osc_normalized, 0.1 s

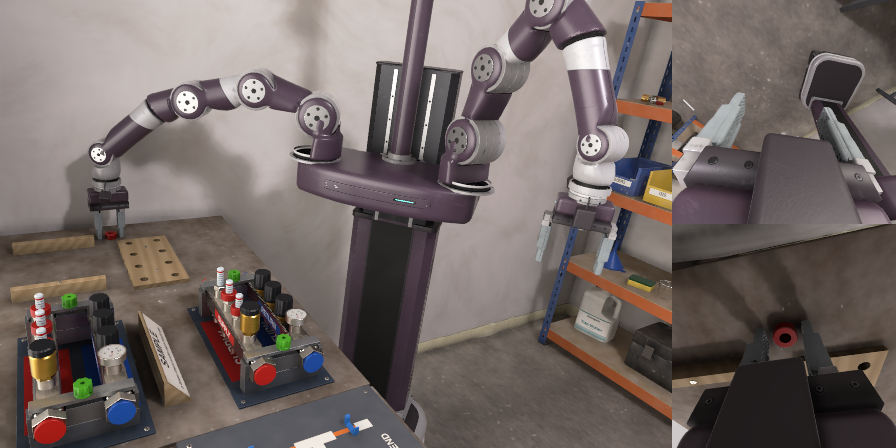R 233 -695 16, 0 0 -100, -77 63 0, 44. L 241 415 227, 0 0 -100, 0 -100 0, 94. Base. Camera 1235 276 600, -88 -30 -36, -35 93 10

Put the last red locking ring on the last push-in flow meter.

[-0.006, 0.003, -0.002, 0.000, 0.000, 0.000, 0.07, 0.000, 0.000, 0.000, 0.000, 0.000, 0.000, -1.00, 0.000, 0.000, 0.000]
